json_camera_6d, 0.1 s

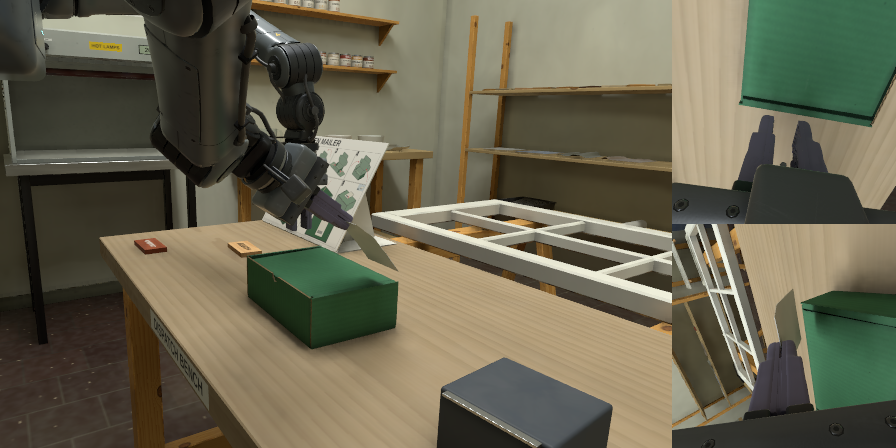R 5 -8 718, 67 47 57, -50 86 -12, 0. L -71 -2 958, -3 98 21, -85 9 -52, 20. Camera 339, 2 -98 -22
{"right": {"position": [0.005, -0.008, 0.718], "rotation": [0.542, 0.201, -0.816, -0.501, 0.857, -0.122], "gripper": 0.000}, "left": {"position": [-0.071, -0.002, 0.958], "rotation": [0.527, 0.197, -0.827, -0.850, 0.090, -0.520], "gripper": 0.020}}

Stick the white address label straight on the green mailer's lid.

{"right": {"position": [-0.017, -0.021, 0.766], "rotation": [0.528, 0.203, -0.825, -0.506, 0.855, -0.113], "gripper": 0.000}, "left": {"position": [-0.071, -0.003, 0.958], "rotation": [0.526, 0.196, -0.828, -0.850, 0.090, -0.519], "gripper": 0.020}}
